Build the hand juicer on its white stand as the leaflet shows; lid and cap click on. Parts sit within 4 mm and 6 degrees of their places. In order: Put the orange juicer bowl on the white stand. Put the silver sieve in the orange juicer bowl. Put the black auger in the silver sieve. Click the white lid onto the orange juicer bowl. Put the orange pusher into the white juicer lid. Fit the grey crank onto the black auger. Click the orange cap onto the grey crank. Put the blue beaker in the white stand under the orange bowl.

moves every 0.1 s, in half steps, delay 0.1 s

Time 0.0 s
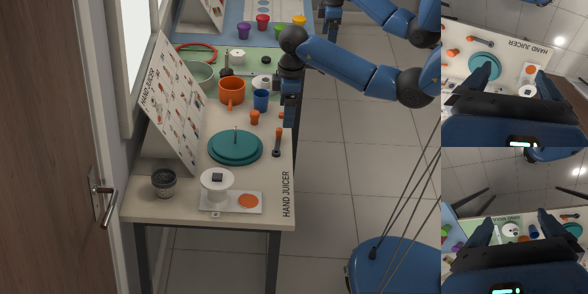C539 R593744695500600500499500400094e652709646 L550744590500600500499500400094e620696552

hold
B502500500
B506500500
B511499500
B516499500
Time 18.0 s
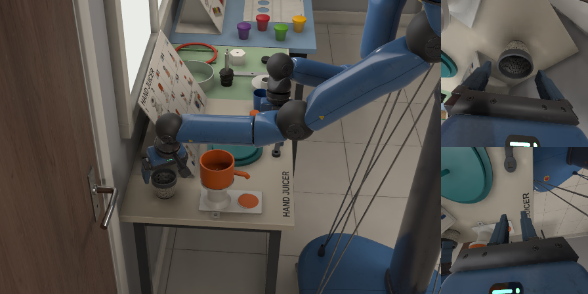C539 R545776599498597475600500492028e618742641 L464786575485594531410500457094e550713544

hold
L500500500
L500500500500500500472
L500500500
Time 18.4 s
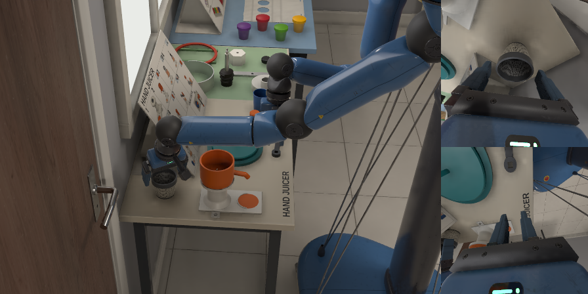C539 R545776599498597475600500492028e618742641 L464787575485594531410500457094e549713544

hold
hold
hold
hold
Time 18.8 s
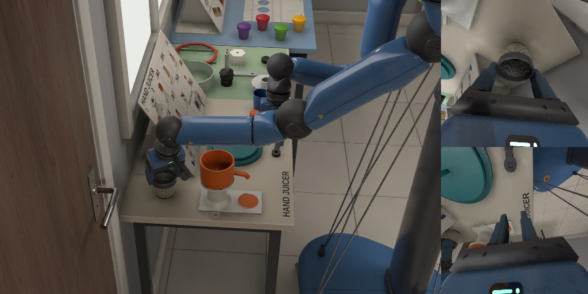C539 R545776599498597475600500492028e618742641 L464787575485594531410500457073e550713544

hold
L500498500500500500493
L500498500500500500504
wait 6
R500490500e500490500 L502490499e503494501
R500476500e500476500 L502476499e503478501
R500462500e500464500 L500462500e500464500
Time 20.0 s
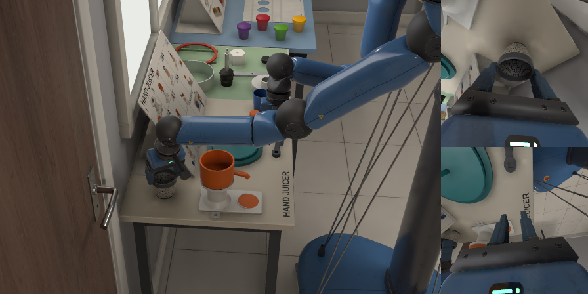C539 R545774599498597474600500492028e617740641 L464785575485594531410500457073e550711544

R502452499e498460501 L500452500e503462501
R502450499e497460499 L503448501e504464500
R500456500e500460500 L503456501e503462501
R500462500e500460500 L500462500e500460500
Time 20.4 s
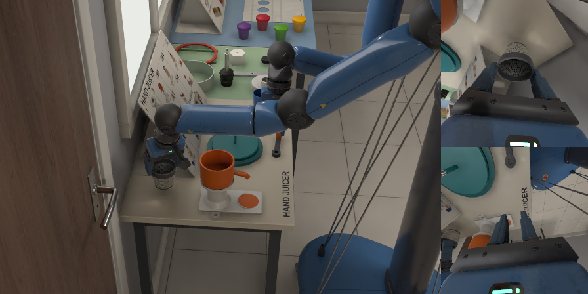C539 R545763599498597474600500491028e617731641 L464774575485594531410500457073e550703544

R500460500e500460500 L500460500e500462500
R500462500e503460501 L500460500e500462500
R500462500e503460501 L500460500e500460500
R503462501e503460501 L500460500e500460500
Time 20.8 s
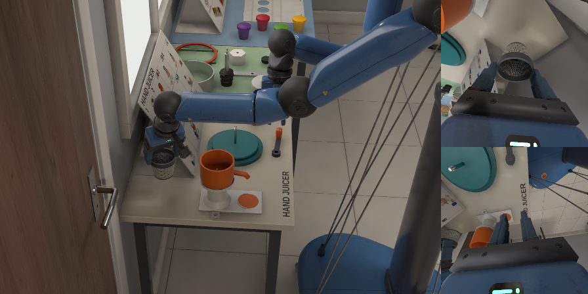C539 R545755599498597474600500491028e617722641 L464766575485594531410500457073e550694544

R502462499e503460501 L500462500e500460500
R500468500e503460501 L500468500e498458501
R500482500e503470501 L500482500e498466501
L500494500
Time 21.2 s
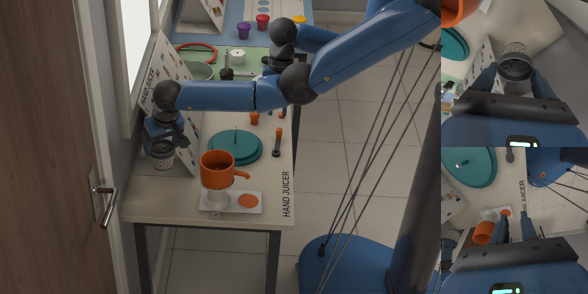C539 R545748599498597474600500492028e617714641 L464759575485594531410500457073e550685544

hold
hold
hold
hold
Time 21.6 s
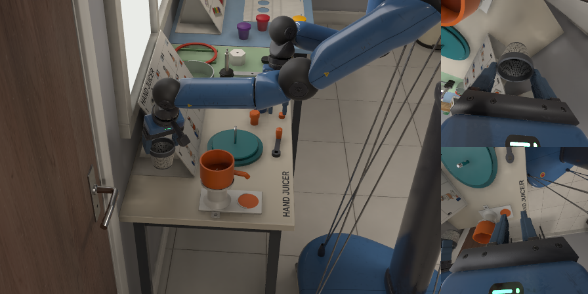C539 R545748599498597475600500492028e618714641 L464759575485594531410500457073e550685544

L518482497
L536464492
L554450489
L568440486
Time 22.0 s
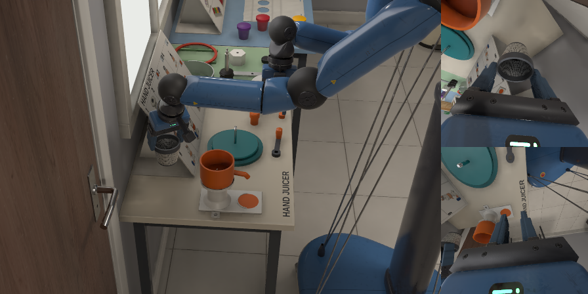C539 R545748599498597474600500492028e617714641 L471752573485594531410500456073e559694542

L581436483
L588442482
L587460481499500498500
L583478480
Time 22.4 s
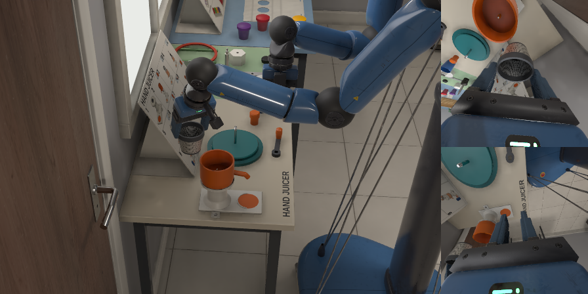C539 R545748599498597474600500492028e617714641 L491740569485594530410499456073e575704539

L571502483
L556524484
L535540490
L516548496
